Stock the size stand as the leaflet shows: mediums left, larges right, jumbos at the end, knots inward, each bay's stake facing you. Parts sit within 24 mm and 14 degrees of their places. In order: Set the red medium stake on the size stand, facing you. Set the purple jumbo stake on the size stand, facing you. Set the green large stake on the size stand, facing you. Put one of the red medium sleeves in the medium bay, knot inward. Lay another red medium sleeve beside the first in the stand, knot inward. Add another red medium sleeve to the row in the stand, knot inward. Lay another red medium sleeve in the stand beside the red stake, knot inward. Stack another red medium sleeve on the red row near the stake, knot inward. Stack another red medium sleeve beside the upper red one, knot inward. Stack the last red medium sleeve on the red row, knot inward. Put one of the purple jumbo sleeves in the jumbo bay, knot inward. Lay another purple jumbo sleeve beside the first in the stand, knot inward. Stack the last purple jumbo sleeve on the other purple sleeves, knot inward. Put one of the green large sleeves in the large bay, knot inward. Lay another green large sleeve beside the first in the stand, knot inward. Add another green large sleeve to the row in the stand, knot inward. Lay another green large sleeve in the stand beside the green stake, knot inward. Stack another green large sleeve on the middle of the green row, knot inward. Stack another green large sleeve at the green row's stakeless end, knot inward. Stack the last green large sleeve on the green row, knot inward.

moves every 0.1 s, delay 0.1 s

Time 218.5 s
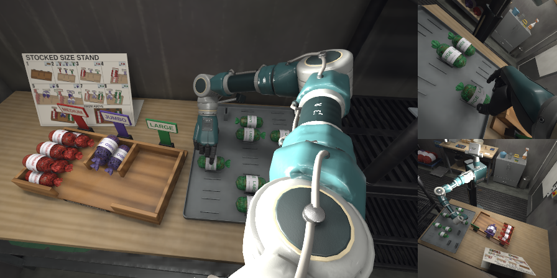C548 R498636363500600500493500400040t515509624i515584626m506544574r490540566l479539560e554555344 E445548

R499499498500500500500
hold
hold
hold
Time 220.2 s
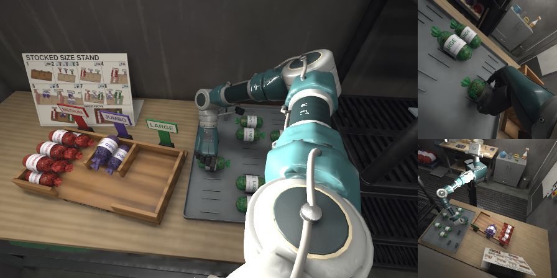C548 R498649363500600500492500400036t515510624i515579626m506544574r490540566l479539560e549556347 E445548

Rt501518498i501484497
Rm500500497r500500497l501500497
Rt501519497i502482497m500500497r500500497
R500498499m500500497l501501498
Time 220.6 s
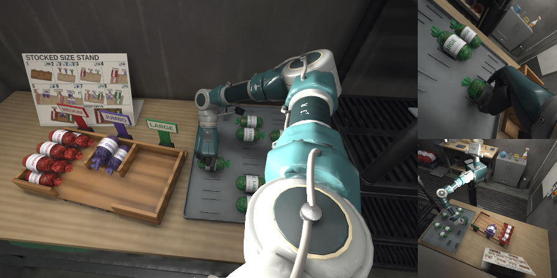C548 R498649363500600500492500400033t515513624i515577625m506544571r490540562l479539556e549556347 E445548

R500493499m500500497r500500497l500500498
R500486499
R499475498501501500500m500500497r500501497l500500498
R498465497501504500500
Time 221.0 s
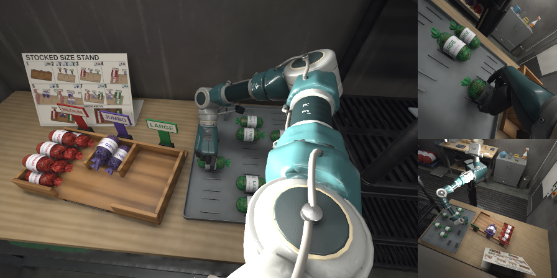C548 R498646363500600500492500400032t515513624i516578625m506544567r490540559l479540554e551555345 E445548

R493454494502511500500m500500497r500501498l500501498
R489446491503518500500
R484440488504526499500m500501498r499501499l500501499
R480439485505533498500
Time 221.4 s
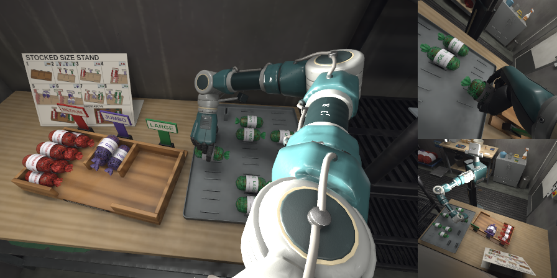C548 R495627361501600503474503403032t515513624i516578625m506544564r490541557l479541552e562553340 E445548

R476441483505539497500
R474445482505542497500r500501499l500501499
R473454482504543496500
R474465483504544495500
